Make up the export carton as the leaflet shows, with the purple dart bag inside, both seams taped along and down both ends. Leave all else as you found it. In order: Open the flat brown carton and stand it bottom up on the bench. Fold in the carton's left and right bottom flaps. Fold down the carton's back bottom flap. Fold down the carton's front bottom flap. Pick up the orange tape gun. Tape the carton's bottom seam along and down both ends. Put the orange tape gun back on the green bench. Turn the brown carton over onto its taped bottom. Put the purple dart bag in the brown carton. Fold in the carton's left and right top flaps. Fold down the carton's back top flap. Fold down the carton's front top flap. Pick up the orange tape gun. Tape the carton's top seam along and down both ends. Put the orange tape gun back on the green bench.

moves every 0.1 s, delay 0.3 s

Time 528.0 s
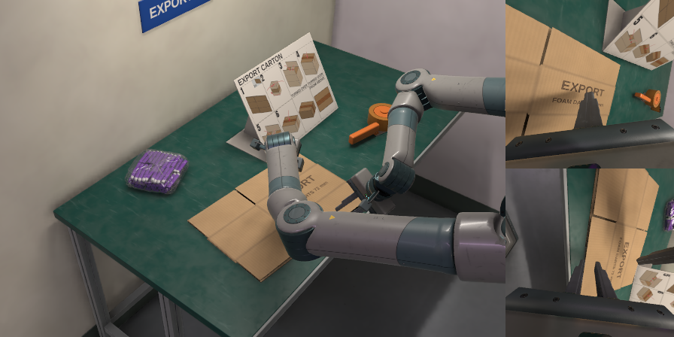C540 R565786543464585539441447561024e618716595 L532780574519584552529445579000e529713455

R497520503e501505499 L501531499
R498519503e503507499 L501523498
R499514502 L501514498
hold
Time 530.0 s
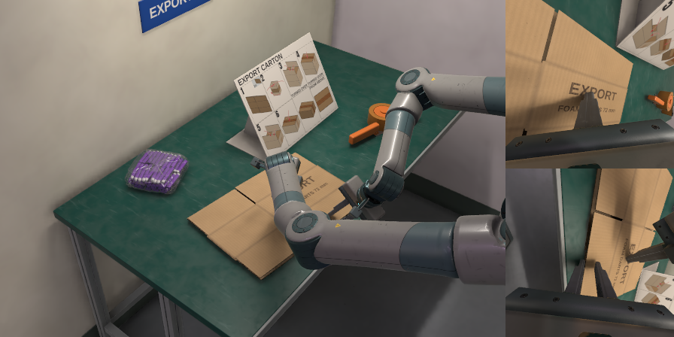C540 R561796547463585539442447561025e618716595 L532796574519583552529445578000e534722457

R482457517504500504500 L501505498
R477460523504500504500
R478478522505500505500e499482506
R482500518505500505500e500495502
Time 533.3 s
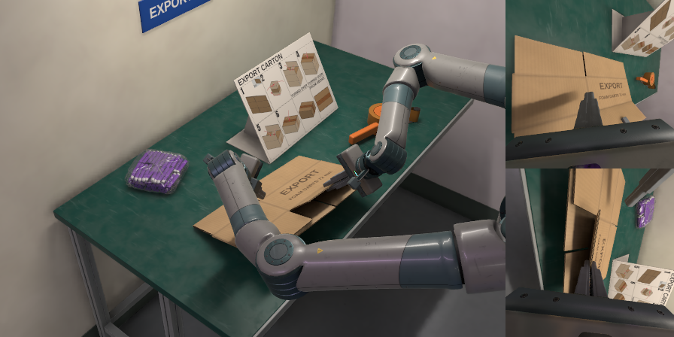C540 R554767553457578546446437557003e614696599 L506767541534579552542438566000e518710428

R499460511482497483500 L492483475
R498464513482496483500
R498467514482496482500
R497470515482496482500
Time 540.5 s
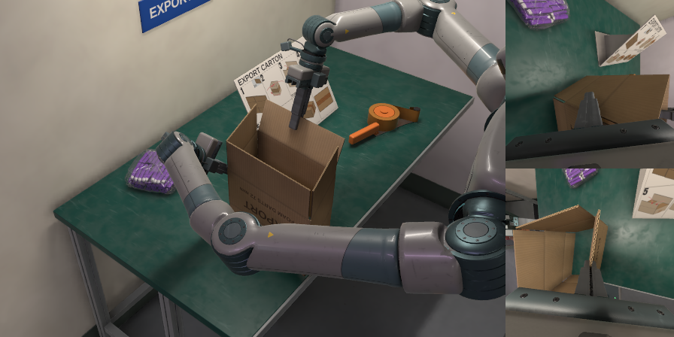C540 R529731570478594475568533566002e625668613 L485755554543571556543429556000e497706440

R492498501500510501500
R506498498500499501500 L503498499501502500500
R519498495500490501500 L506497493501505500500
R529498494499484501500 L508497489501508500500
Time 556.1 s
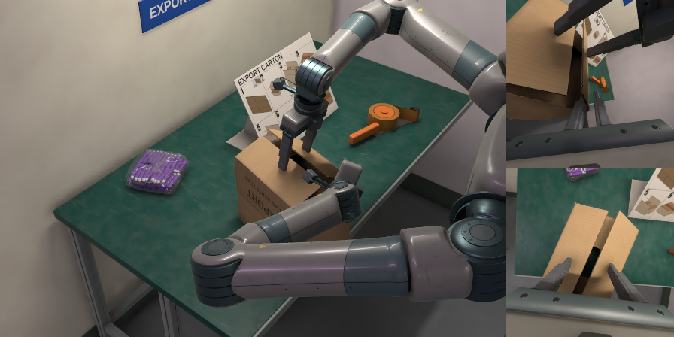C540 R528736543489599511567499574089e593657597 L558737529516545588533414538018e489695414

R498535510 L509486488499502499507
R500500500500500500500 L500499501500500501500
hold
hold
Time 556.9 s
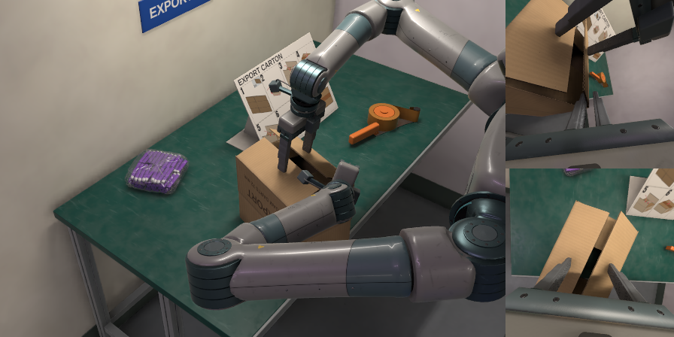C540 R529737543493599513568495573090e590656595 L558736526520546586533414538016e488689408

hold
hold
L499503499502502504500
L497507498503505509500
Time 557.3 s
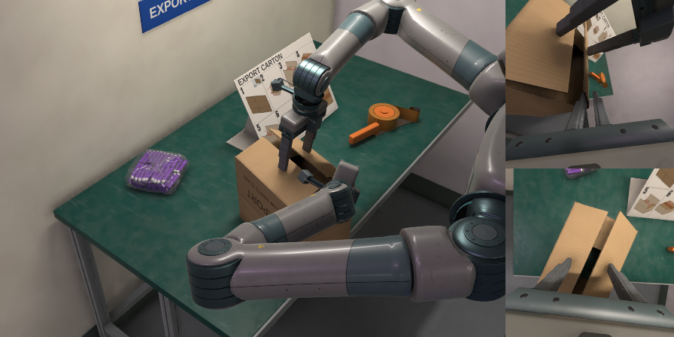C540 R529736543491599512568497574089e591656596 L558736526520546586533414538016e488689408

L496511497504508514500
L495512497504508515500
L497509497503507511500
L498505498502504507500e500497498
Le500497500
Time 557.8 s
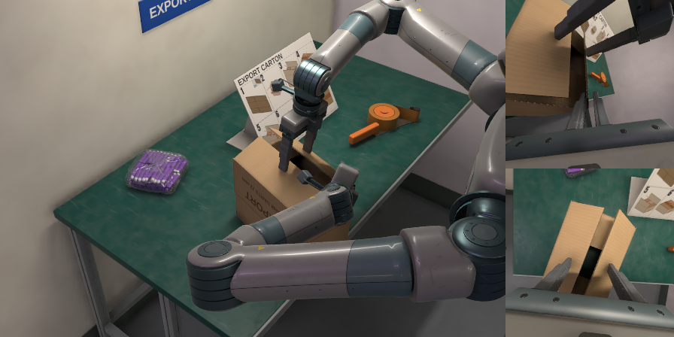C540 R529737543491599512567497574088e592657596 L557738526520545587540415535016e488689407

L501501499
hold
hold
R500500500502500498500 L501500499500500499484
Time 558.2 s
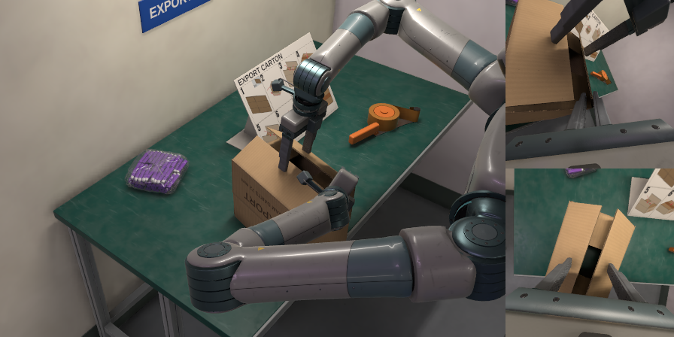C540 R529737543491599511567498574088e592656597 L556740526521545587550419530016e487689406

R500500500503501497500
hold
L501502500500500501500
R499501501 L501502502500499501500
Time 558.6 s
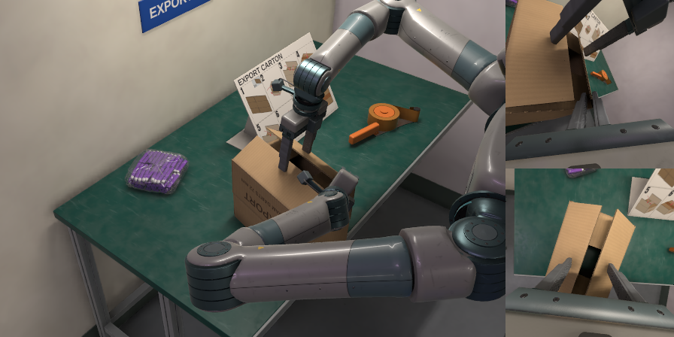C540 R529737543491599511567498574088e592657597 L556740526521545587551419529005e487689406

R498501503 L501502506500497501500
R495501505 L500502511500494502500
R493501507 L499502517501490502500
R492501508 L495502522501487503500
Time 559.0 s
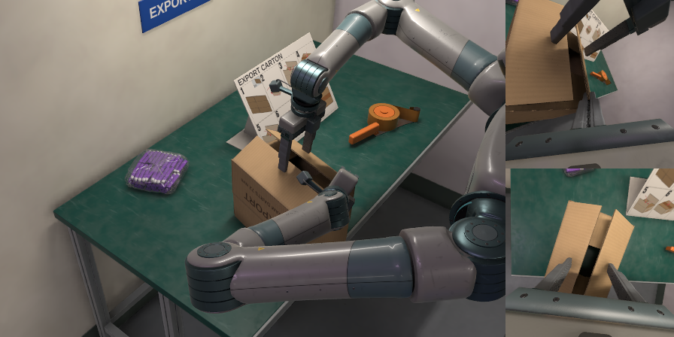C540 R529737542493599513567495574087e590656595 L556739525521545587549418530003e487689406

R491501510 L496502524501485502500e506524534
R491501509 L495502525501485503500e507522537
R491501509 L495502524501485503500e508523536
R493501508 L495502520502487503500e508522530
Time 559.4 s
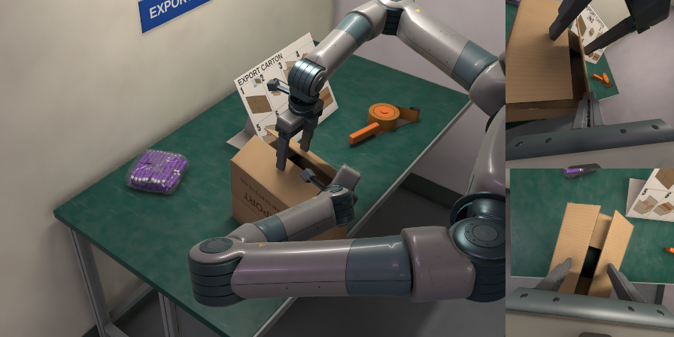C540 R527737544493599513567495574087e590656595 L557739529516546588547418534003e488691411

R494501506 L496502516502489503500
L496502511
L497502507502494503500
hold
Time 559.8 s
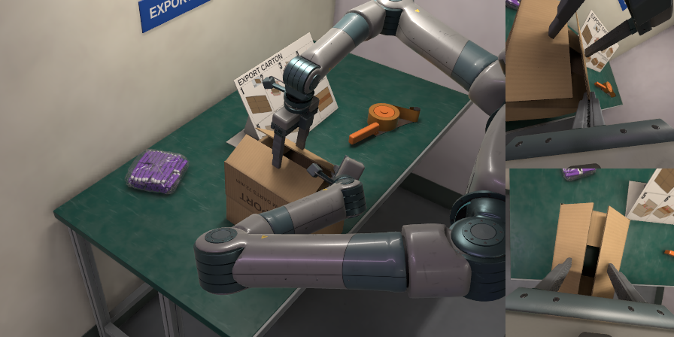C540 R525737546493599513567495574088e590657595 L556739535504546589542419540003e490695421

hold
hold
L501500500500500500500
hold
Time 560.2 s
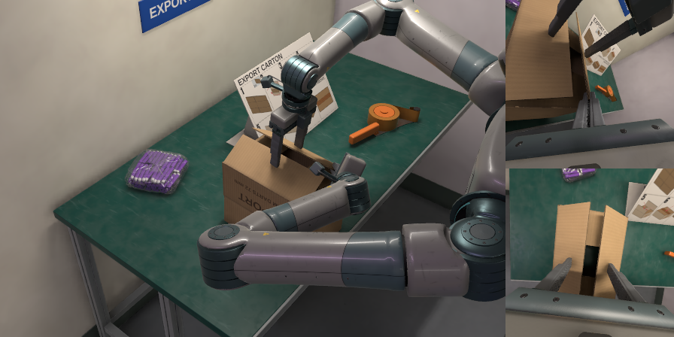C540 R524737547493599513567495574088e590657595 L555739537501546589540418542003e491697424

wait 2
L501499500500500500500
hold
R500500501
hold
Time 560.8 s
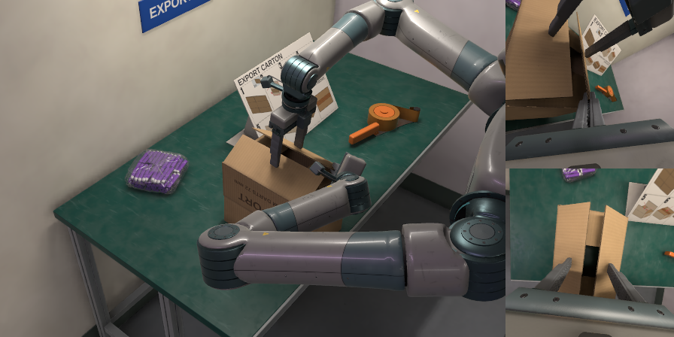C540 R524737547493599513567495574088e590657595 L555739537501546589539418542003e491697424

R500500501501500500503 L501500500501500500519
R500500500500499502500
R500501499500498505500
R500501499499497506500
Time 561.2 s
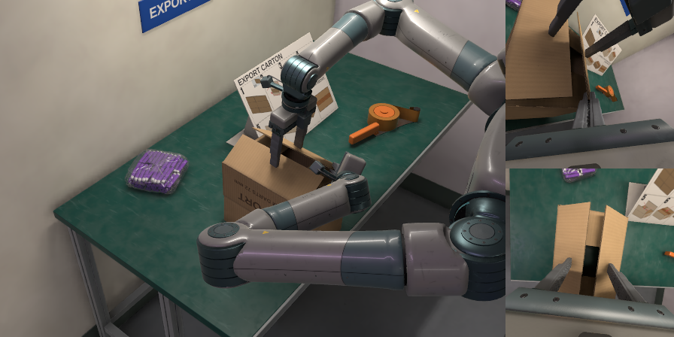C540 R523737547493599513567495574088e590657595 L555739537501547588539419543003e490696425

hold
L501496493500501500500
R500502500500499502500 L502492483497505498500
L504487473494510495500
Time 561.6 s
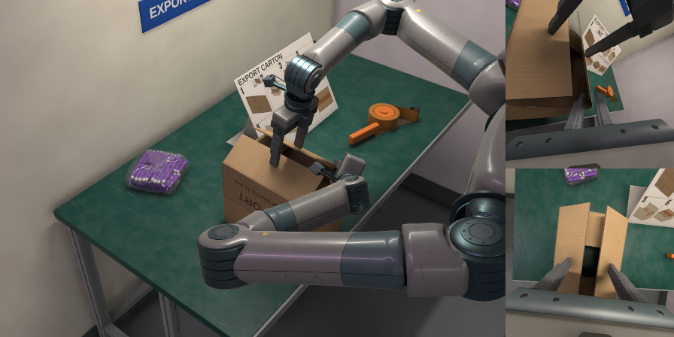C540 R523736547489599512566498575091e591657596 L555739538501546589539418542022e491697424

L506483466492513492500e489443463
R499508500 L507483470492512492500e491446467
R500516500 L506488480495508494500e495463478
R500525500 L504494490
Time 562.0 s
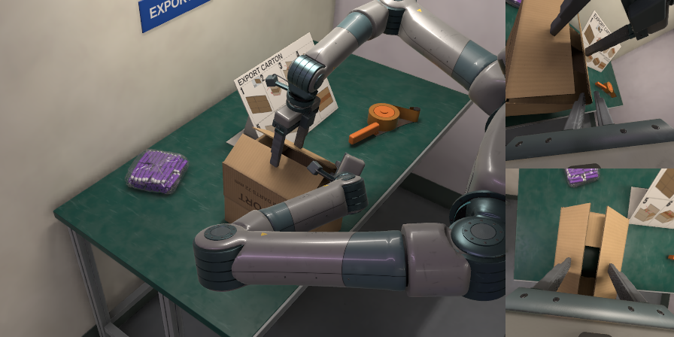C540 R523736547487598512566499575091e592657597 L556737533507549587540419543022e489693420

R500532501 L501498497
R501530501
R501524501
hold
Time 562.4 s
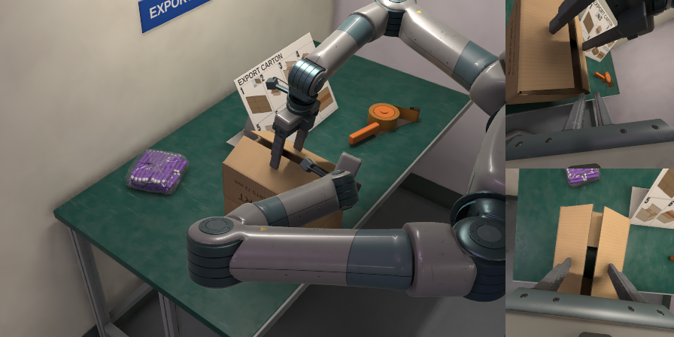C540 R523739547486598512566500575090e592659597 L557734526517553583539419544022e487680412

hold
hold
hold
hold
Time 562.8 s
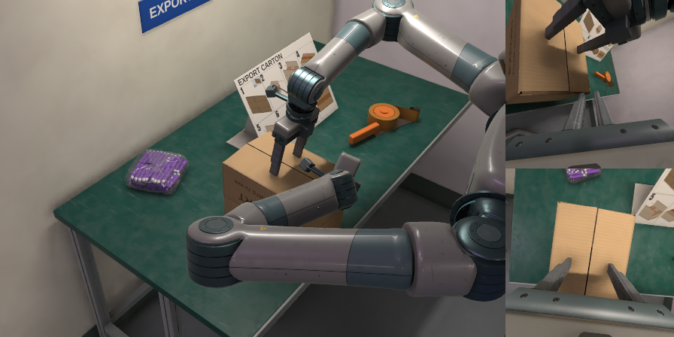C540 R523744547487598512566500576089e591662598 L557734526518553583538419544022e487680412

hold
hold
hold
L500500501
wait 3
R501502501 L501498501499500500540
R503483503 L502491506497497502540
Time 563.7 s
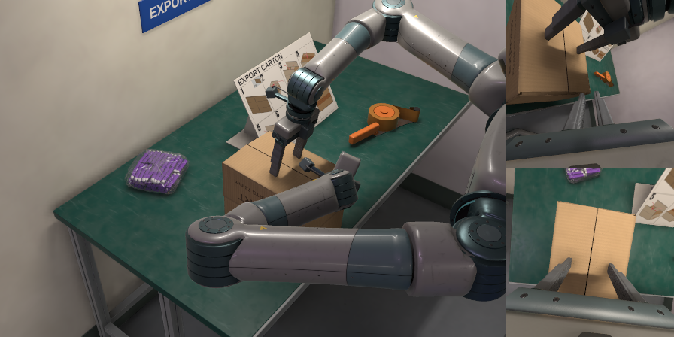C540 R523745547487598512566500575089e591662598 L557734526518553583538419544022e487680412

R505461505 L503483513494494505540
R507441507e512467501 L505478517492492507540
R508430509e516460501 L504476519491491508540
R512431512500498500500 L502477518490491509526
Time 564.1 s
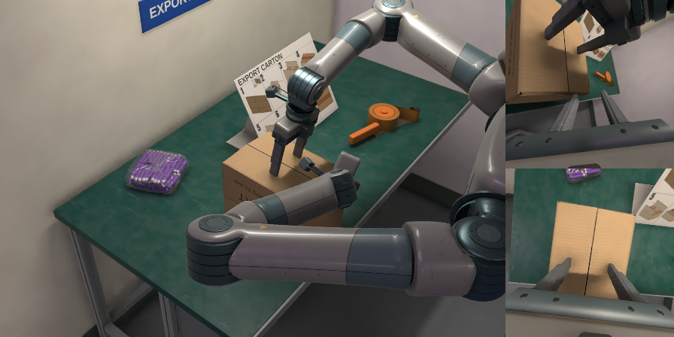C540 R523744547487598512566500576090e592662598 L557733527517554582538419545062e487679413

R517440518499494501500 L498478517489491509500
R525459530498488502500 L494480516488492510500
R533478543497483503500 L491483515487492509500e526439537
R538497551497480504500 L488484514486493510500
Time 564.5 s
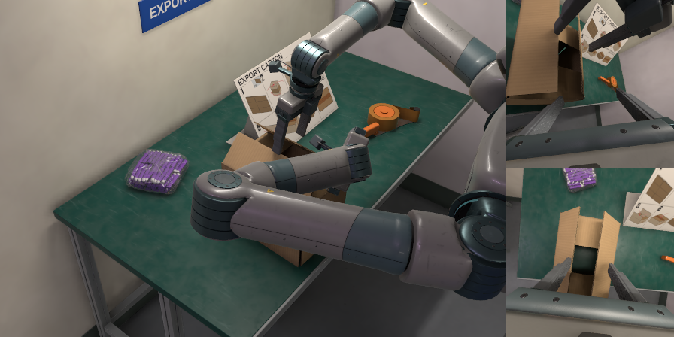C540 R525725550487598512565500576091e597651599 L558727533506562578540427555128e490665429

R540510554497479504500 L486485514486493510500
R540521554497479504500 L484486512486494510500
R539528552497479505500e574533523 L483486511486494510500
R538532551498479505500 L483486510486495509500
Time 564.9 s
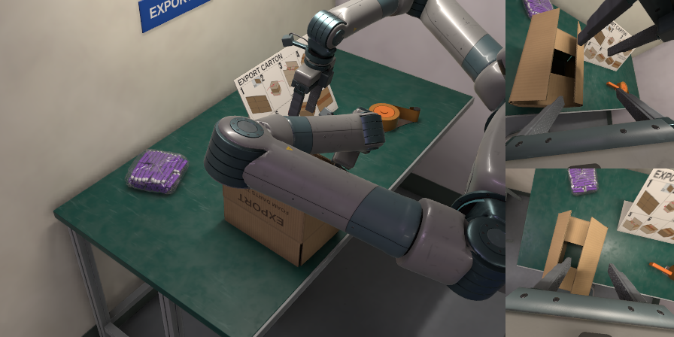C540 R534716561483598507553503585091e614650607 L555721538493572569541439567128e497646441

R538534550498479506500 L483486510486495509500
R539534551499480506500 L485487508486496509500
R539534552499480506500 L486487506486499509500
R539534552499480507500 L487488503487501508500
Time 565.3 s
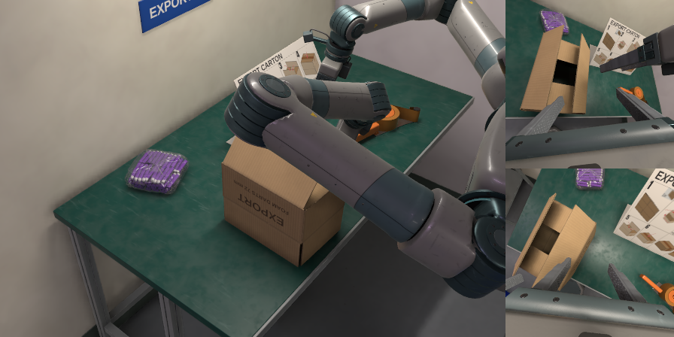C540 R546723578477597499533509594091e638660615 L550717542481580557543454578128e507632449

R539533551499480507500 L487490500488504507500e515485509
R538533551500480508500 L488492496489507506500
R538533551500480508500 L490493493489510505500
R539533551500480509500 L491494490489513504500
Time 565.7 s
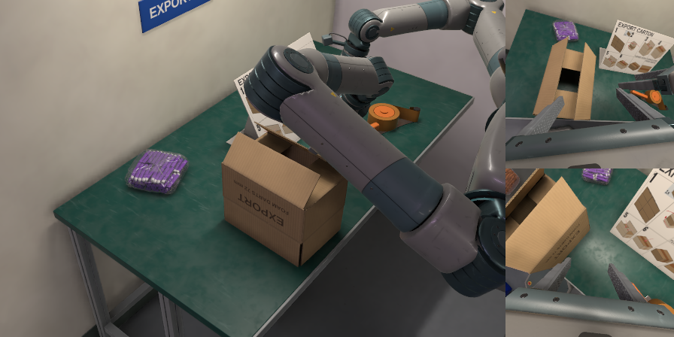C540 R558734594472596491511512599091e660670617 L545714545472585544544471585128e514624454

R539533552501480509500 L492495487490516503500
R539533552501481509500 L494497483490519501500
R539533552501481509500 L495499480490522500500
R538533552502481510500 L496500478491524499500
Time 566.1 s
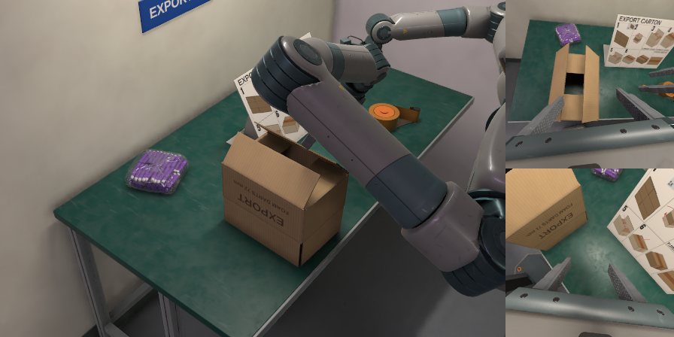C540 R569745610467593483488513598091e676675614 L542711544470588536553484583128e516620454

R539533552502481510500 L496500476491525499500
R539533552502481511500 L497500475491525499500
R539533552502481511500 L497500475491525499500
R539533552502481512500e484510505 L497500475491525499500e487510481
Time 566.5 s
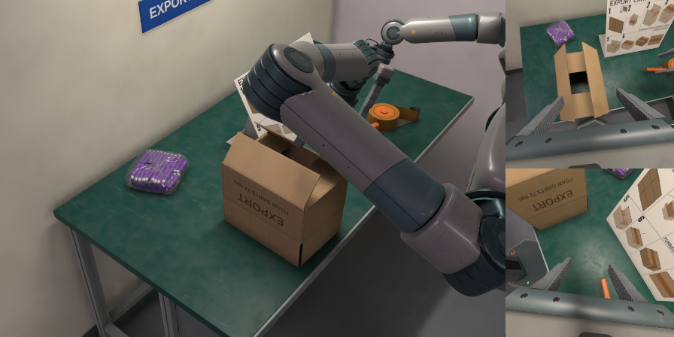C540 R581755626462589476467511594091e685678612 L540711539477592532570493571128e512622448

R537531549503483511500 L497501476491524499500
R527522536503487509500 L498501482493518499500
L499500489
hold
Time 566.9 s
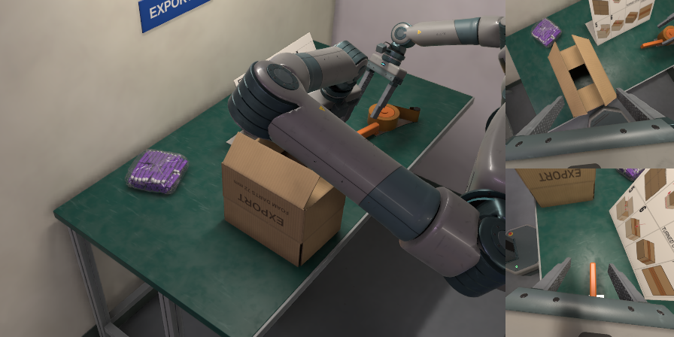C540 R593766642457585468448506585091e685681612 L539711531486595529587498550128e507625441

hold
hold
R501499499 L500499498
hold
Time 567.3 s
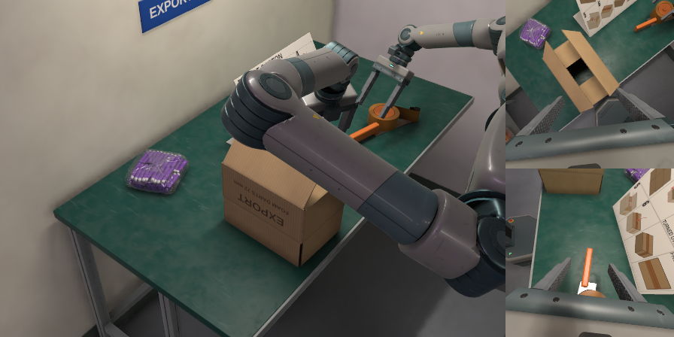C540 R600772651454582465439500579091e681684613 L538712527491596525593500536128e505627438

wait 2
L501499497
hold
R500499499 L500499497
hold
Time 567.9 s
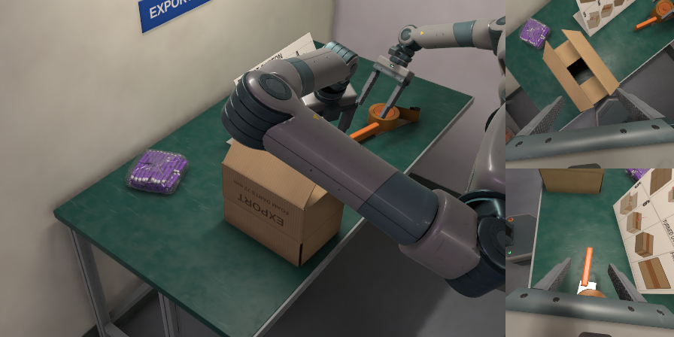C540 R600772651454582465439499579091e681684613 L538712527491597524593500536128e504627438

L500499498
hold
R500498498
hold
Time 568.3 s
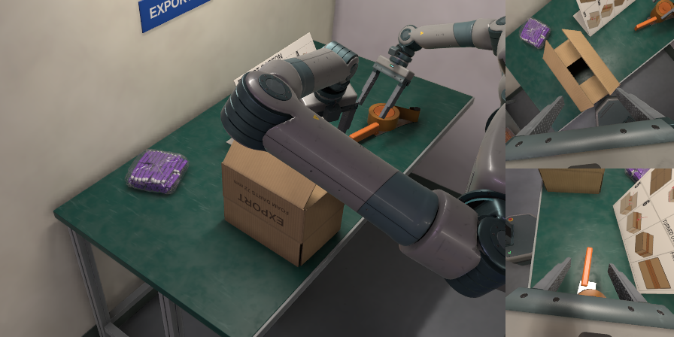C540 R600772651454582465439499579091e680684613 L538712527491597524593500536128e504627437

R500503498500500500470 L498501502
R500513499 L493506510
R500522499 L488510518500501500500
R500528499 L485513523500502500500
R500531499 L484515525
R501531499 L484516525500502500500
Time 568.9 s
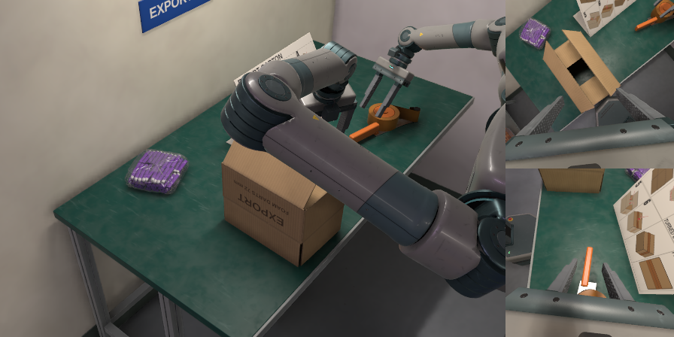C540 R600774651454582465439499579061e680684613 L537712528491597524593500536128e504627438

R501531499 L487521521
R501531499 L490529515e498521517
R501531499 L494539509e497523516
R501531499 L497548504e495528514
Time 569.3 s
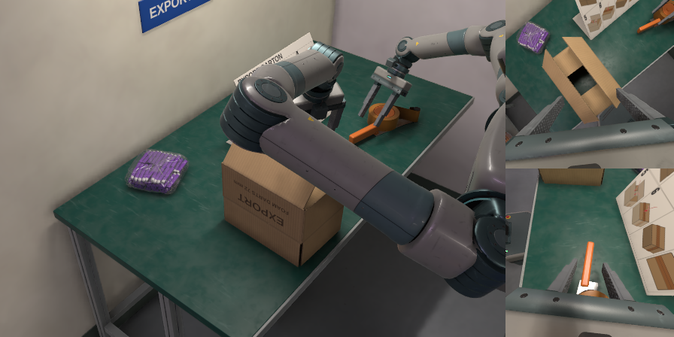C540 R600784652454582465439500579061e676688614 L532717536492597524594500534128e504633443

R501525499 L499544501e495527512
R501516499 L500531499e497519508
hold
hold
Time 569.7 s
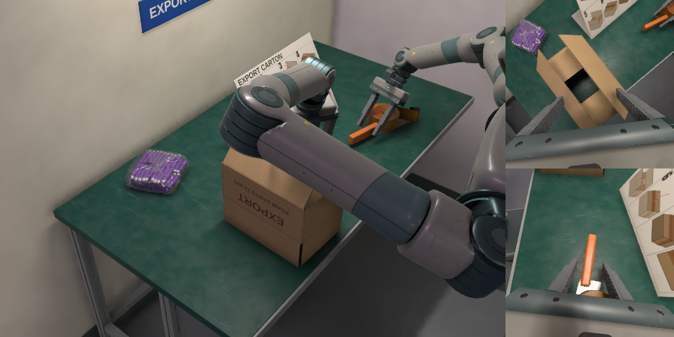C540 R600794652454582465439500579061e671693614 L530729540492597524594500533128e503639448

hold
R500499499
hold
L501500498500500500500
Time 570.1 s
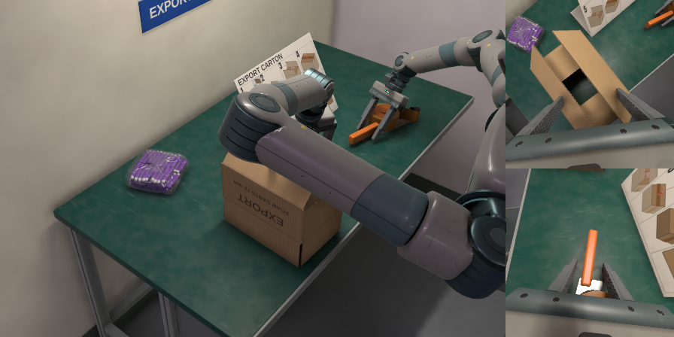C540 R600797652454582465439499579061e670695614 L530735540491597525594500533128e502643449

R500498498500501500460 L501504498500503500460
R500498498500501500460 L501511498500508500460
R500498498500500500460 L500517498500512500460
R500499499501500500474 L500521498500515500484
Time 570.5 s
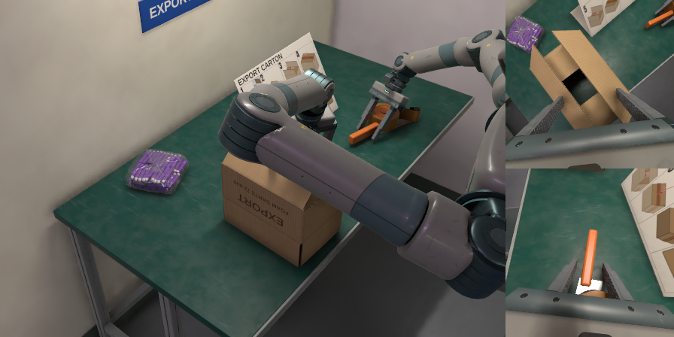C540 R600797652454582465439499579061e669696614 L530735540491597525594500533128e502643449

L500524498500516500500
L500526499500516500500
L500524499500514500500
hold
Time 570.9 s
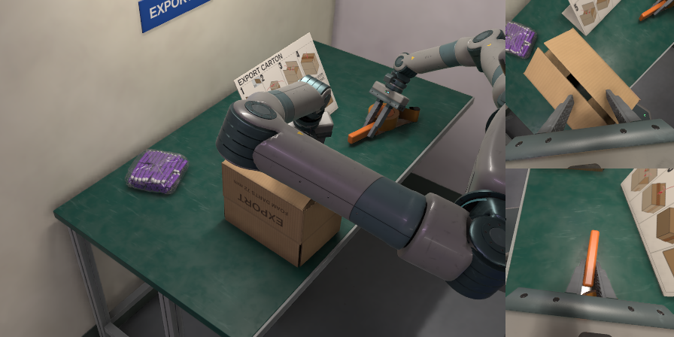C540 R600797652454582466439499579022e670695614 L530739540495596526598500522079e500647449

hold
hold
hold
L499504498
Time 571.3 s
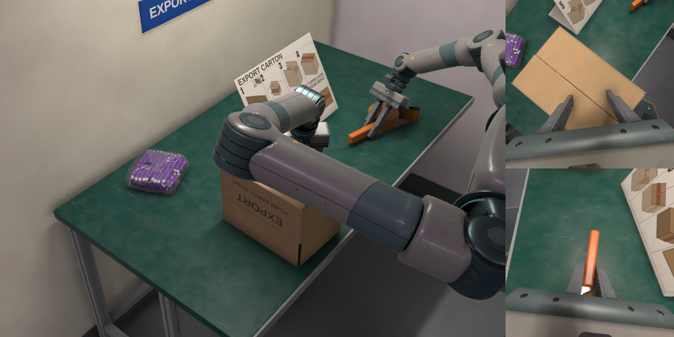C540 R600797652454582466439499579022e670695614 L530745540498596526600499509080e499653448

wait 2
R499484499500500500500 L500505498
R497469498
R492455495498500501500
R484447490496499503500
R472445483493498507500e499485503
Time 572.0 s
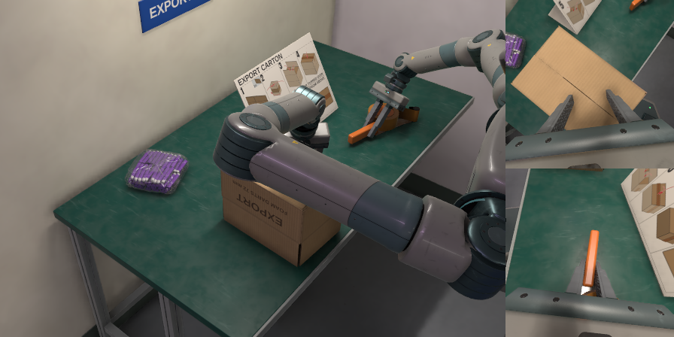C540 R600797651454582465439499579022e670695614 L530745540498596526600500509080e499653448

R462444477490498509500
R454443473488497511500
R451443471487497512500
R450443470487497513500
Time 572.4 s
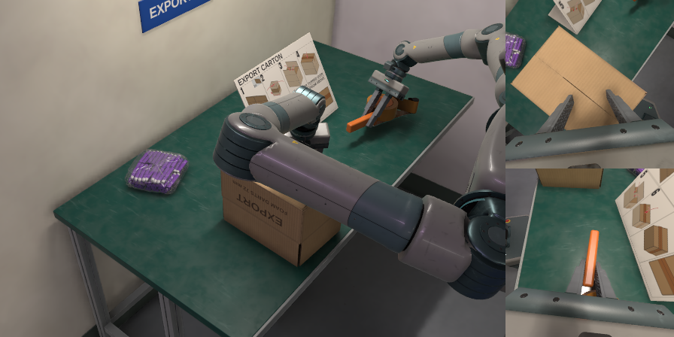C540 R596783649452579462439501579022e674690614 L530745540498596526600500509080e499653448

R449444470486497513500
R447446469486497513500
R445449468485497514500
R443452467485498515500
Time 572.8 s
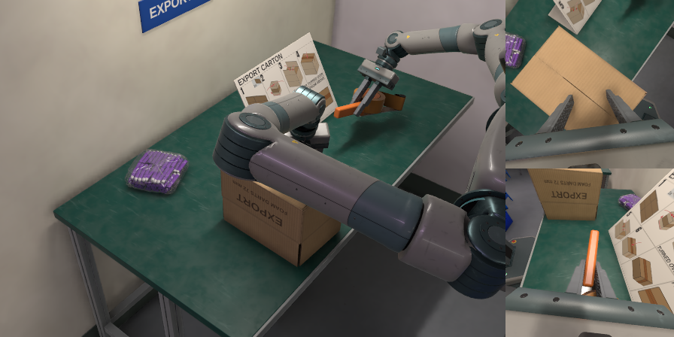C540 R581766641444566451436503577022e671688615 L530745540498596526600500509080e499653448

R443455467484498515500e467508502
R442456467484498516500
R441457466484498516500
R440457466485498516500
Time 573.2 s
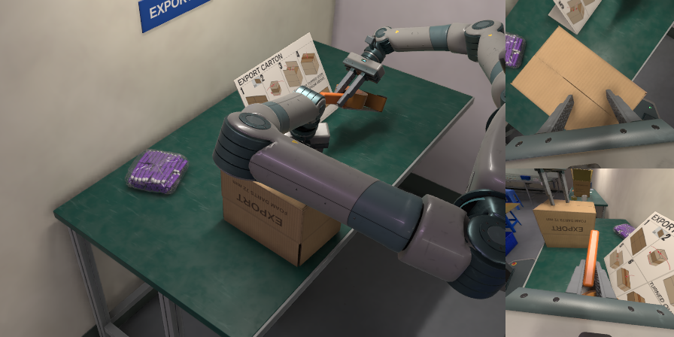C540 R564751632437548439433506574022e664689616 L530745540498596526600500509080e499653448

R441458467485498516500
R441458467484498516500
R442458467484498517500
R442457468484499517500
